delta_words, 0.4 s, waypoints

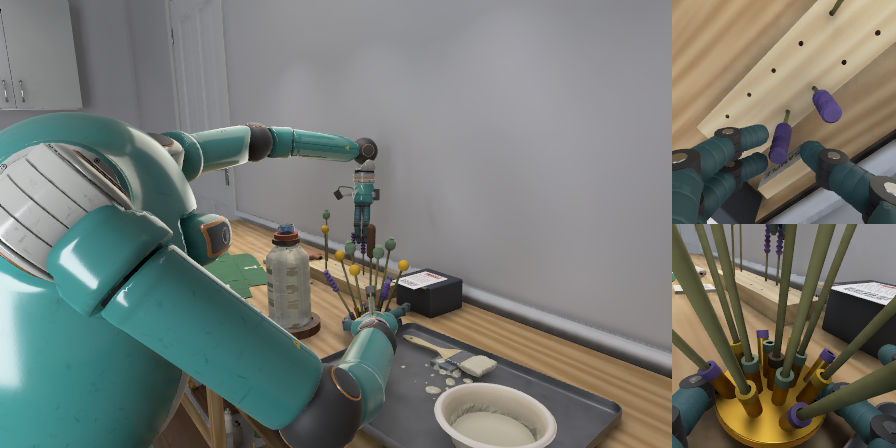R 70 413 963, 6 21 98, 99 -14 -3, 89, tips 0 -56 150, 12 76 146, -12 24 146. L 68 303 1257, -3 99 -11, 19 12 97, 23, tips 0 20 145, 12 -19 146, -12 -19 146. Base. Camera 447, -1 21 98, 100 3 0

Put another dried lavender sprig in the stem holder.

R right 0 tipaway 0 close 15t500504500i500500500m500495498 L right 0 tipaway 0 close 3t500498500i500502500m500502500
